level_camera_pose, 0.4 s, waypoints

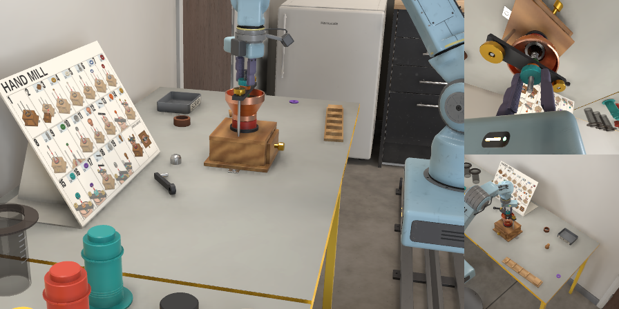R 45 357 1458, 0 100 0, 57 0 -82, 31. Base. Camera 1312, 1 35 94, 100 -2 0
R511589614500600500557500418031 B500500500

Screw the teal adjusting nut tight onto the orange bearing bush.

R508589614500600500473500404024 B500499500
